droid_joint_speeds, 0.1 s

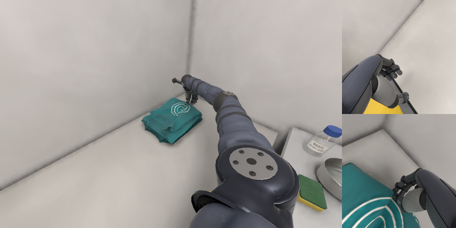R joints 71 64 -71 43 55 -71 67, 529 -727 898, -1 11 -99, 13 -99 -11, 0, tips 18 47 121, 25 61 126, 5 61 125, -13 55 122, -27 57 110. L joints 80 106 -81 133 85 -50 9, 378 371 983, 0 0 -100, -94 35 0, 43, tips 15 -18 124, 21 -75 125, 4 -76 125, -12 -76 122, -28 -78 110. Torso joints 678. Base. Head -48 38. Camera 108 -64 1402, 53 -59 -62, -74 -67 0

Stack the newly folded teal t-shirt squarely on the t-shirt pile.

[0.01, -0.07, 0.03, -0.28, 0.01, 0.20, -0.30, 1.00, 0.000, 0.000, 0.000, 0.000, 0.000, 0.000, 0.000, 0.000, 0.000, 0.000, 0.000, 0.000, 0.000, 0.000, 0.000, 0.00, 0.01, 0.00, 0.01, 0.00, 0.00, 0.00, 0.55, 0.000, 0.000, 0.000, 0.000, 0.000, 0.000, 0.000, 0.000, 0.000, 0.000, 0.000, 0.000, 0.000, 0.000, 0.000, 0.000, 0.000, 0.000, 0.00, 0.00, 0.00]
